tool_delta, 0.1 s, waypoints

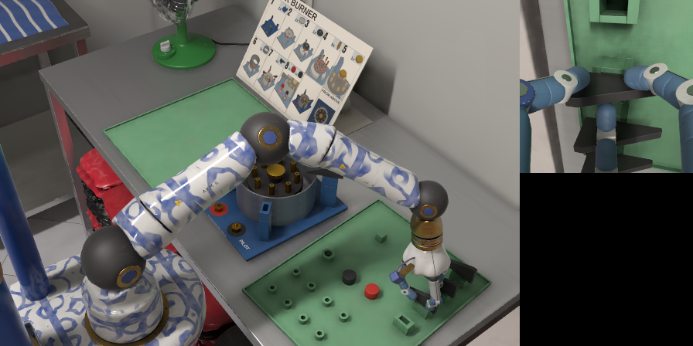R 348 1112 808, 13 98 -16, -16 18 97, 33, tips 0 -24 146, 22 13 146, -20 12 147. Base. Camera 1175, 0 69 73, 100 0 0

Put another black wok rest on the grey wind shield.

R500500510500499500488t500507500i495497500m507496499 B500499500
